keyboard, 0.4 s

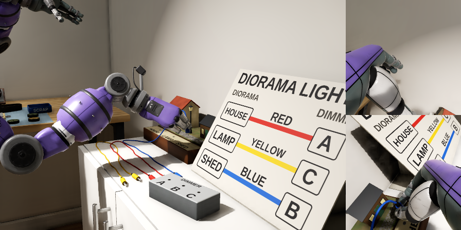R 36 256 1011, 58 59 56, 65 8 -75, 1, tips 14 34 125, 16 56 126, 7 44 63, -10 43 56. L -351 -52 1299, 78 60 -17, -30 13 -94, 96, tips 15 12 123, 21 -106 124, 4 -106 125, -13 -107 122. Base. Camera 1159, 0 22 98, 100 0 0

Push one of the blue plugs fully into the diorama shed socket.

R> d2 f11 w11 i1 j2 x1
